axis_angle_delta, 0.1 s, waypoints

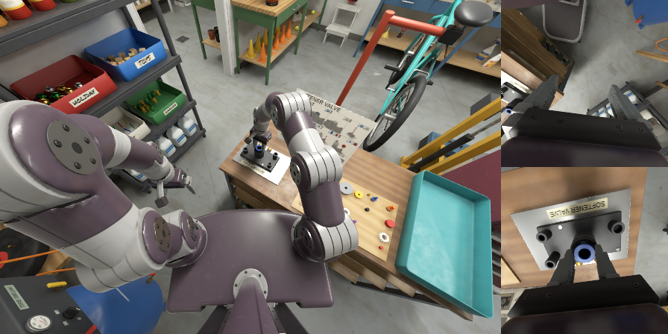R 529 -64 122, -1 1 -100, 56 83 0, 39. L 235 249 280, 0 0 -100, 0 100 0, 94. Base. Camera 7 -1 856, 48 -1 -88, -3 -100 0

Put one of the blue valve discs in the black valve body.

right position: 0.2 -0.2 -0.6; rotation: -0.59 -0.56 -0.57 0.8; gripper: 3.5
left position: 0.0 -0.1 0.0; rotation: 0.62 -0.78 0.00 0.1
base: 0.0 0.0 0.0
